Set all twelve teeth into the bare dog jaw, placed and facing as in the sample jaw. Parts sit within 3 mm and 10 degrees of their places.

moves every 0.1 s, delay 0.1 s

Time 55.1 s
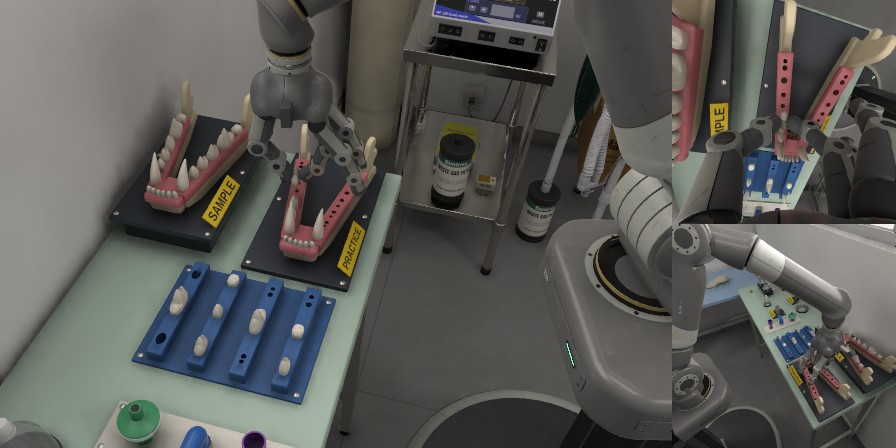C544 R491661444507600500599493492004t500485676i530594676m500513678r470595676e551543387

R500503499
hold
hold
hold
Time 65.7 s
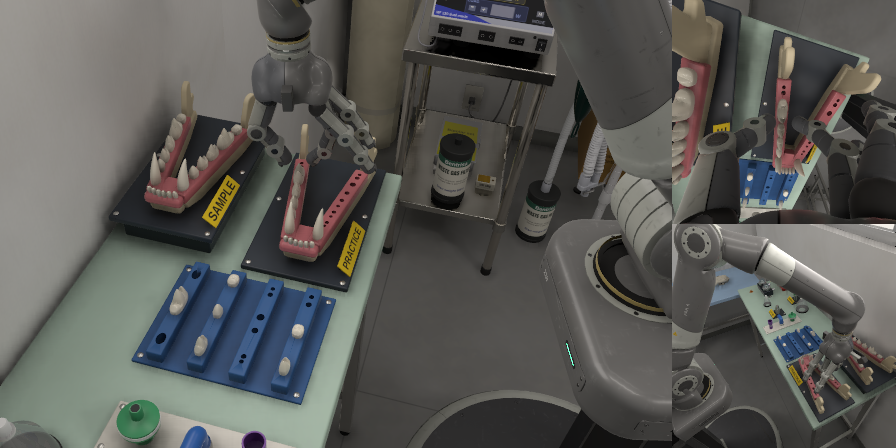C544 R492655453507600501600493495022t500476676i530611667m500522678r470615665e552543389

R495472483506502511500r500507494
R491484473506503515500i500505496r500505496
R486494461505504517500i500502498
R481500453503505516500r500501499
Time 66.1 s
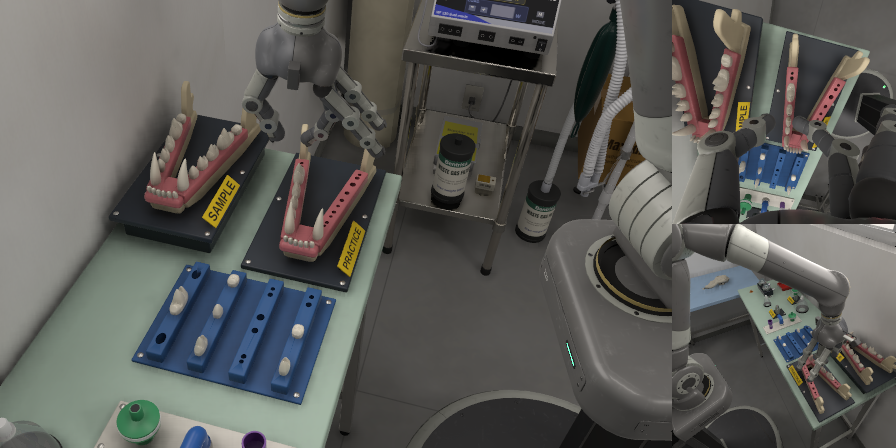C544 R489644444488599509599513492022t500476676i530623658m500522678r470624657e571534384

R479506449500505511500
R478513449496506505500
R476525450493506497500e473509484
R477536451492505490500
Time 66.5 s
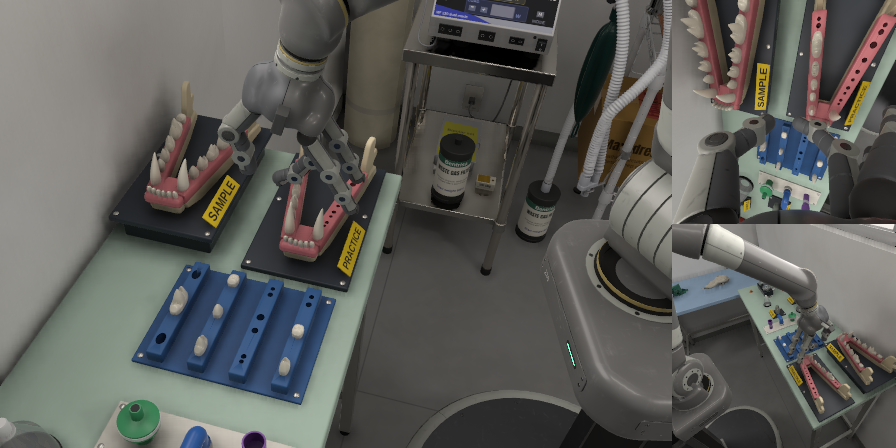C544 R479648422476597508595525483023t500476676i530624657m500522678r470624657e571534379

R480543460493504486500
R484545469494503485500
R490540481496502487500
R495532492498501490500
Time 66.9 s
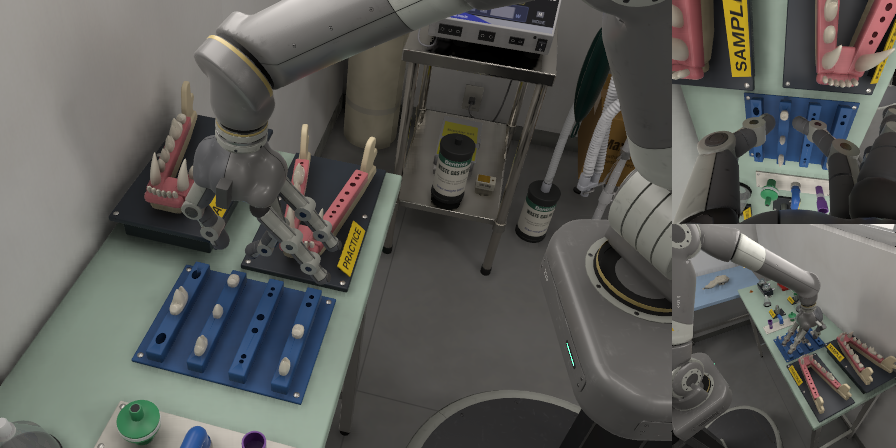C544 R472667405497600501597503475023t500476676i530624657m500522678r470624657e548547370

R499519498
R500509500499500499500
R501503500
R500502500
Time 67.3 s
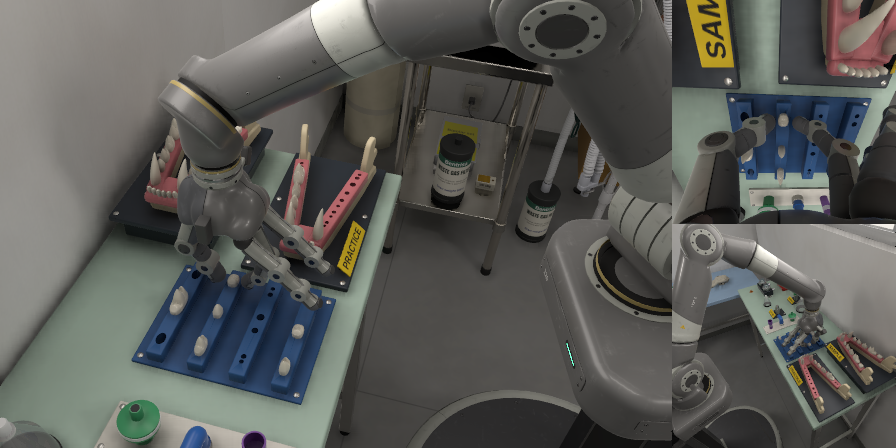C544 R471674404504600499597496475023t500476676i530624657m500522678r470624657e543551369

hold
hold
hold
Rt500505500m500495500
R500501500
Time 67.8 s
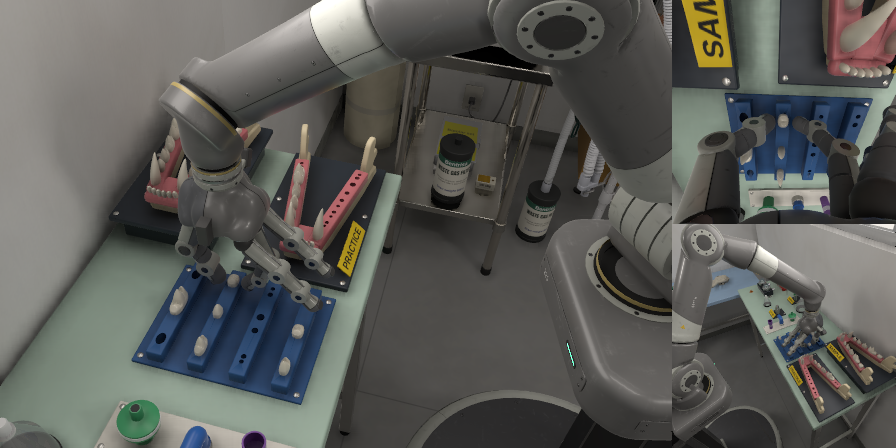C544 R471675403504600499597496475022t500476676i530624657m500522678r470624657e543551369

Rm500495500
Rt500505500m500494500
Rt500499500m500495500
Rt500501500m500498499
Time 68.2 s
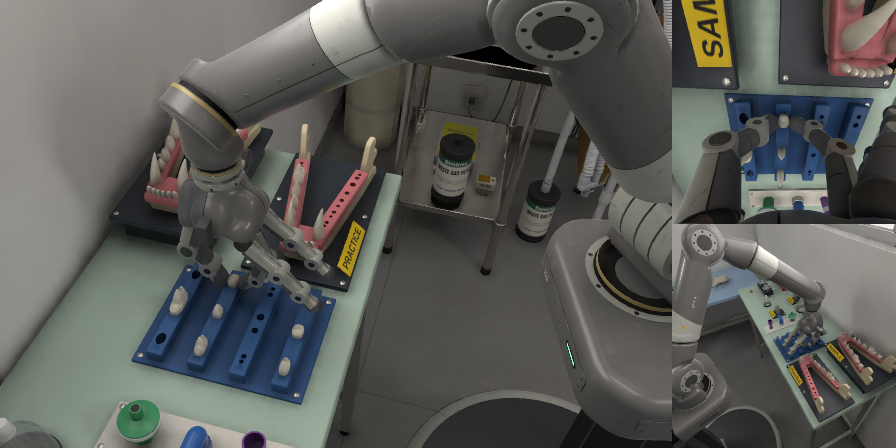C544 R471675403504600499597496475012t500480676i530624657m500516679r470624657e543551369

Rt500504498i500498502m500493497r500498502
Rt500506498i500493506r500493506
Rt500506498i500493506m500493497
Rt500506498i500492506m500492497r500493505
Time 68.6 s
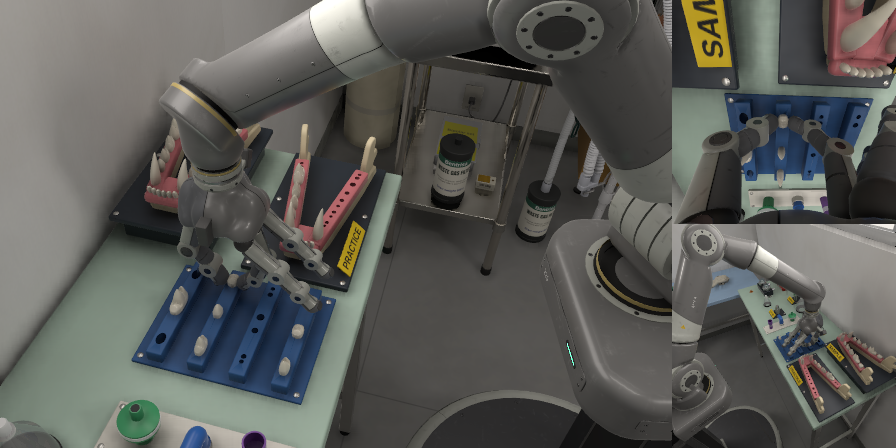C544 R471675403504600499597496475010t500481676i530621661m500515678r470621661e543551369

R500497500t500506498i500493506m500491497r500493505
R500491500t500507498i500492506m500490496r500492506
R500478500t500508497i500493505m500489495r500492505
R500465501500500501500i500498501m500488495r500492505
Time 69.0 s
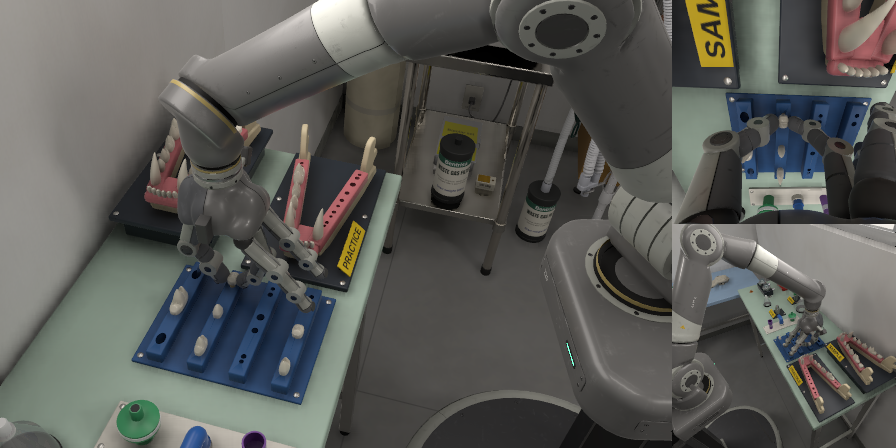C544 R471672404504600499597496475009t500482675i530611668m500515678r470612667e545549370

R502455503500500504500t500509497i500502498m500486495r500492505
R504453507501499507500i500504497r500492505
R509463518503498512500i500503498r500492504
R514476531505498515500
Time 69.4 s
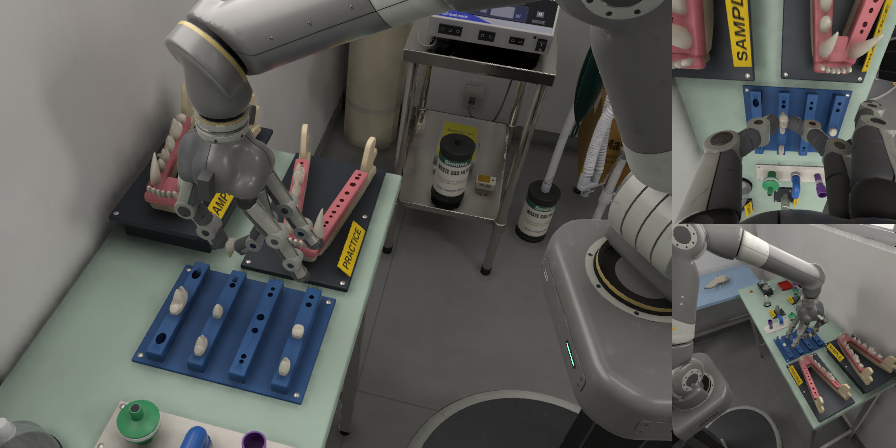C544 R472653406495600500597505476009t500482675i530605672m500514678r470602673e560539373

R520488544506497515500
R523496554508496513500i500503498m500486494r500497501
R524500559508495507500
R524500560506495500500
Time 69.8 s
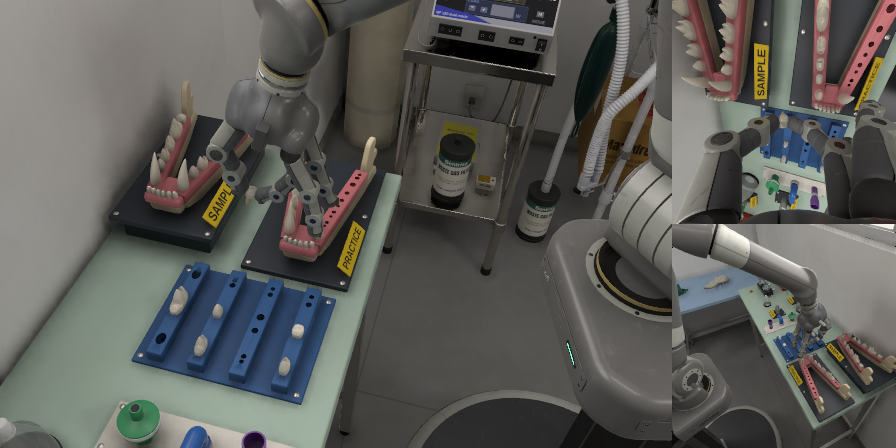C544 R480649427474596509595527483009t500482676i530605672m500514678r470596675e575532383

R522502561503496492500
R520504559499496486500
R516509549495496483500
R512514538493497484500
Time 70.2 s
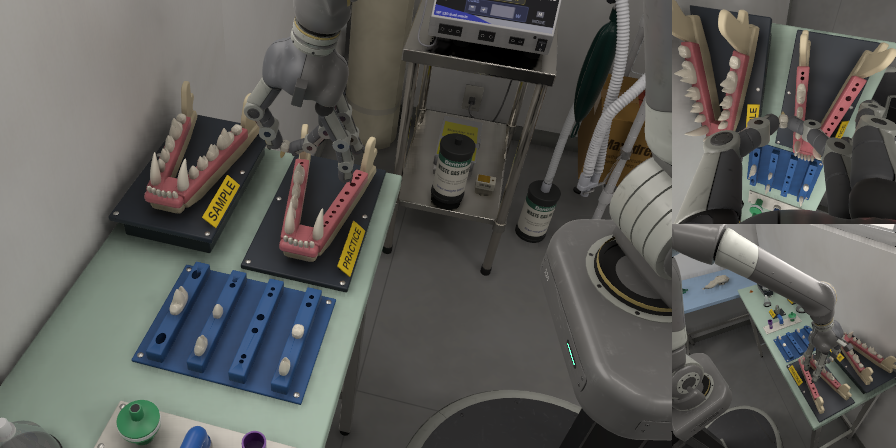C544 R490650453487599509598514490009t500482676i530605672m500514678r470595676e561538388

R507516524493499488500
R504515511495500492500
R502510503498500495500
R500505500
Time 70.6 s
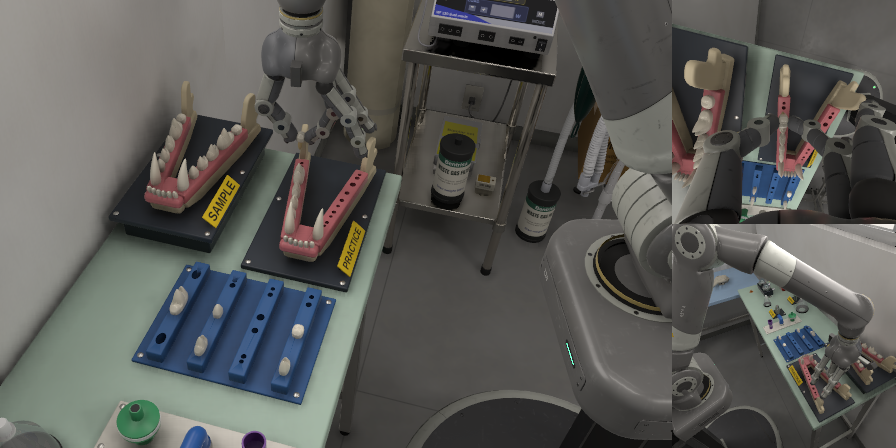C544 R493656462503600500600497492009t500482676i530605672m500514678r470595676e548545394

hold
hold
hold
R500500500r500499501
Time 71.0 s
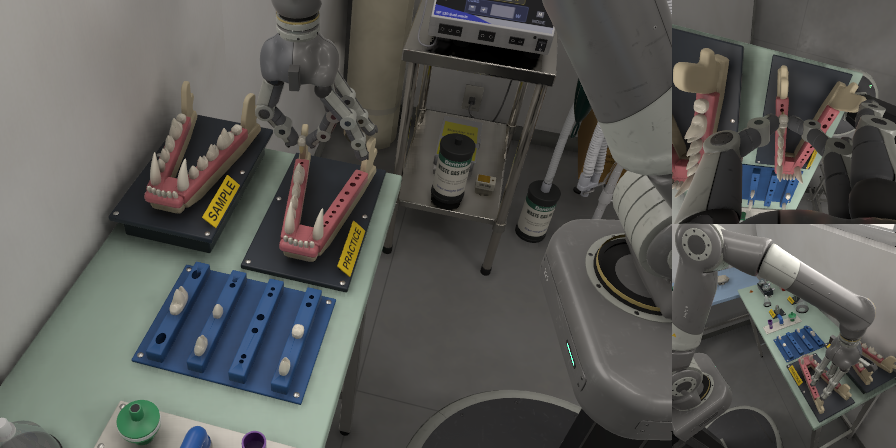C544 R493657462504600500600496492009t500482676i530605672m500514678r470595676e548546394

hold
Ri500497502
Ri500494504
Ri500494504
Ri500493504
Ri500493503
Ri500493503
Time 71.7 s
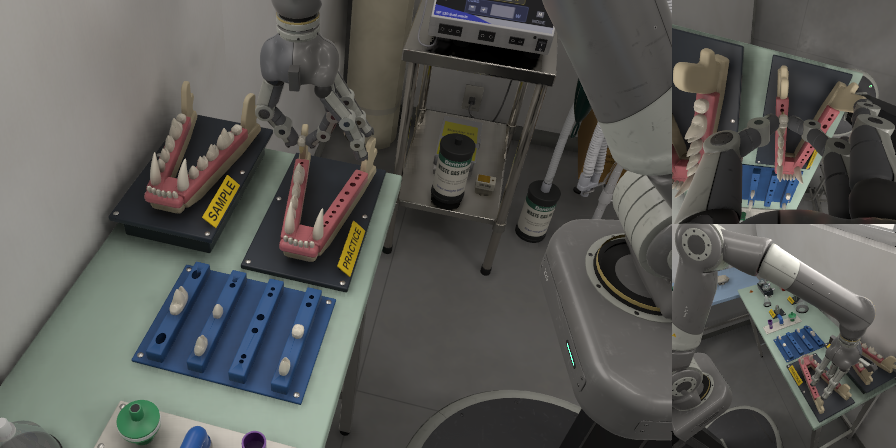C544 R493657462504600500600496492009t500482676i530597677m500514678r470594677e548546394

Ri500493503
Ri500493503
Ri500493503
Ri500493503
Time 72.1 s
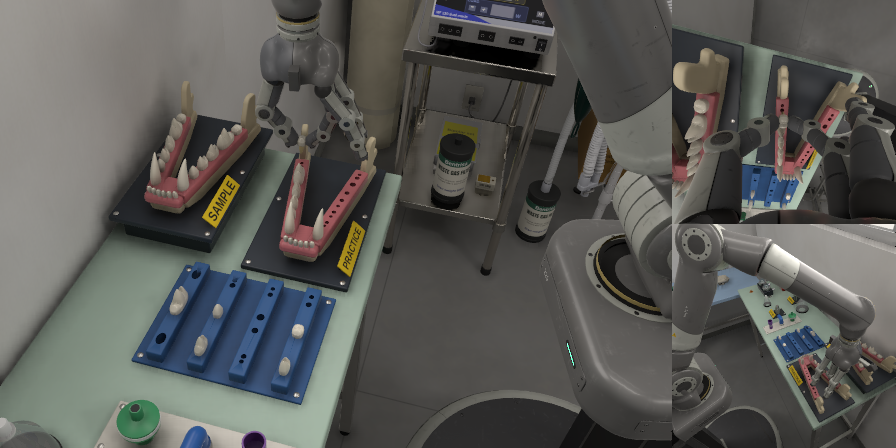C544 R493657462504600500600496492009t500482676i530588681m500514678r470594677e548546394

Ri500493503
R500501499501500500500
R499503499502501499500
R499504499
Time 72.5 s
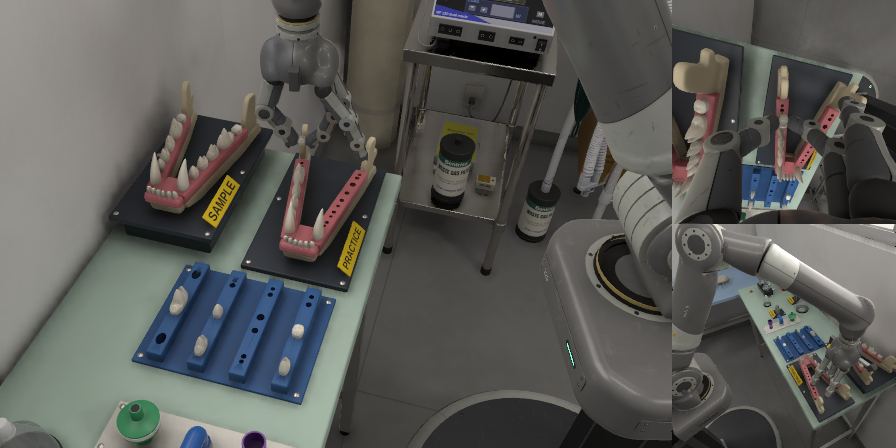C544 R493658462504600501600496491009t500482676i530581684m500514678r470594677e547546393

R500505500
R501505500
R501505500
R500505500
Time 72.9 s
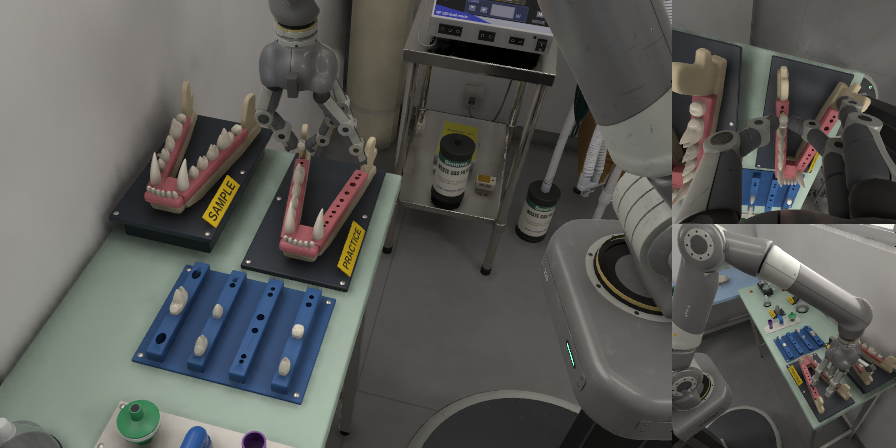C544 R493660462505600502599495491009t500482676i530580684m500514678r470594677e546546393

R500505500
R500505500
R500505499
R500505500
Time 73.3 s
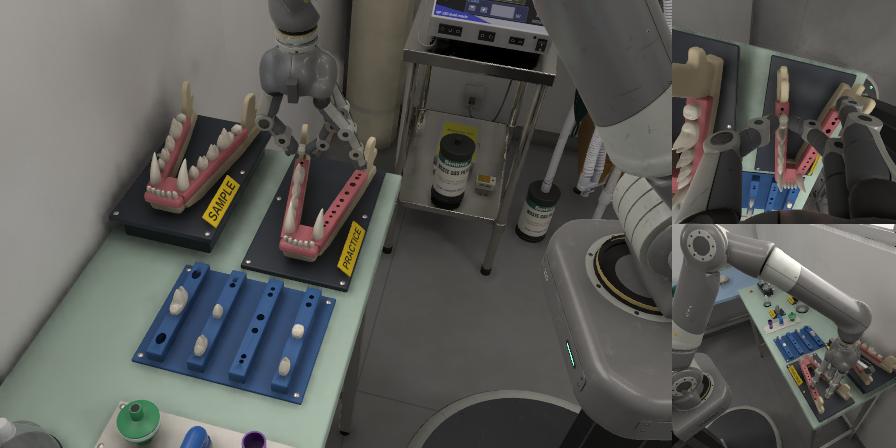C544 R493662462505600502599495491009t500482676i530580684m500514678r470594677e545547393

R500505500
R500505500
R500505500
R500505500
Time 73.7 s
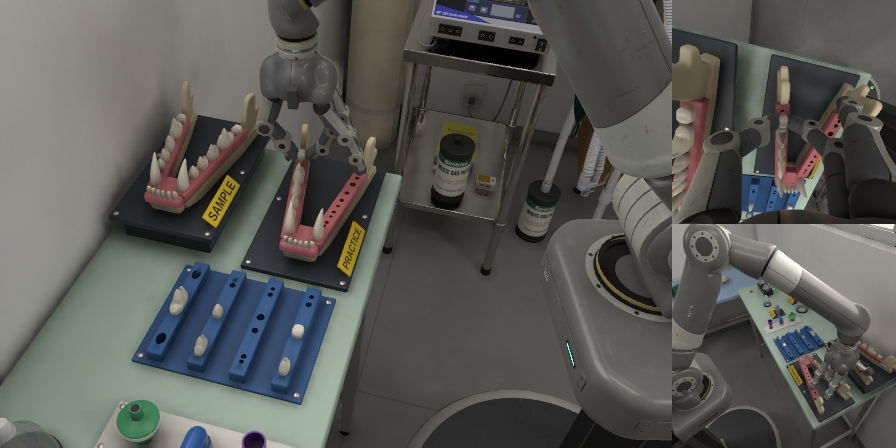C544 R493664462505600502599495491009t500482676i530580684m500514678r470594677e544548393

R500505500
R500505500e500501503
R500505500e500501503
R500504500e499501502
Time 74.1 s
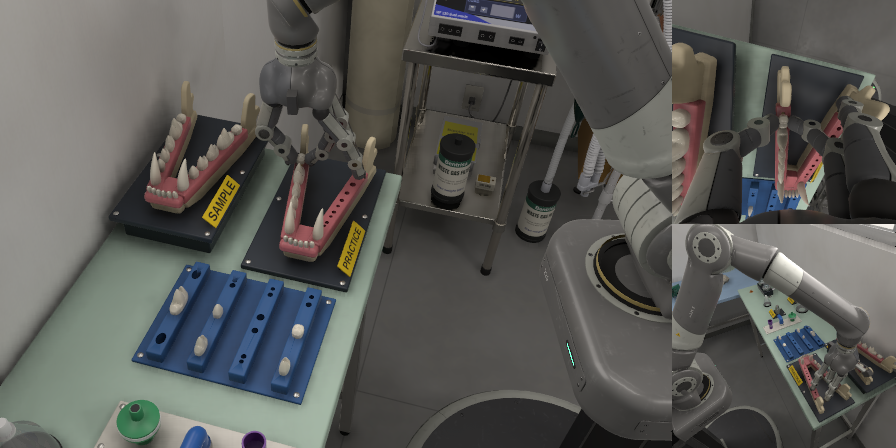C544 R493667462505600502599495491009t500482676i530580684m500514678r470594677e544549394

R500504500
R500503500
hold
Ri500493502m500488495
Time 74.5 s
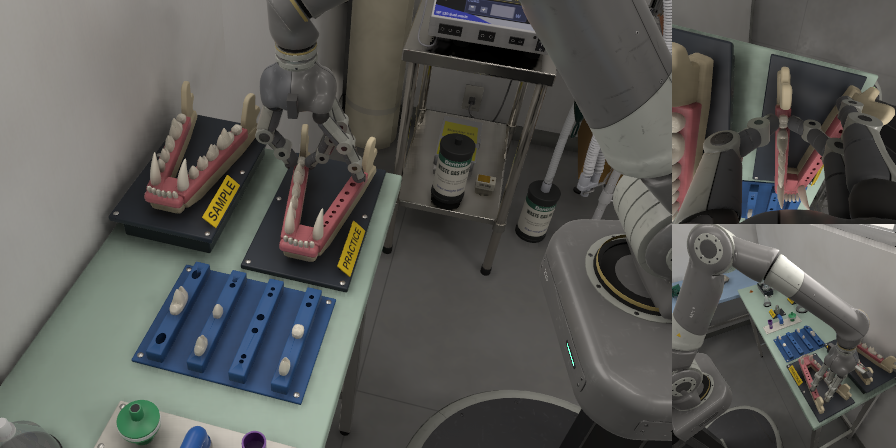C544 R493668462505600502599495491009t500482676i530580684m500514678r470594677e543549394

hold
Rt500495500i500503499m500503500
Rt500496499i500503499
hold
